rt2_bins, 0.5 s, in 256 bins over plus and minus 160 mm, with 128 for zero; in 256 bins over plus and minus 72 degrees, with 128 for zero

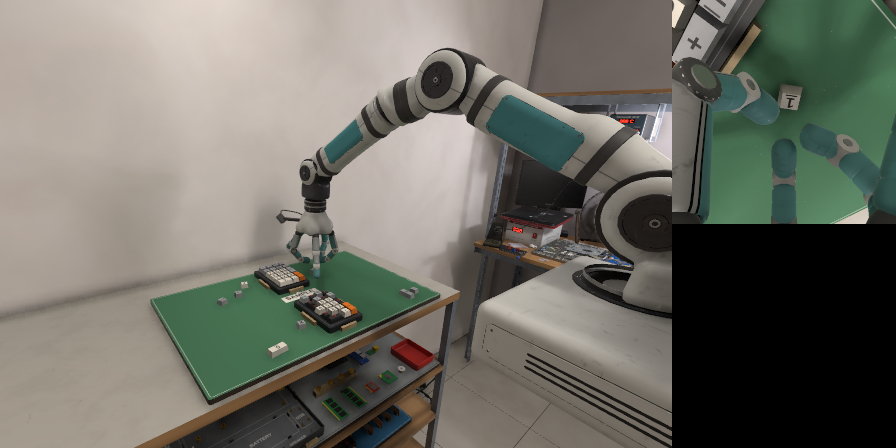R 722 83 46, -1 0 -100, -21 -98 0, 22, tips 0 -19 133, 112 -37 129, 11 15 132, -11 15 132, -113 -37 129. Base. Camera -27 583 415, 76 -58 -27, -60 -80 4

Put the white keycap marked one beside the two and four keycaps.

0 130 127 120 128 128 128 220 128 128 128 128 128 128 128 128 128 128 128 128 128 128 128 128 128 128
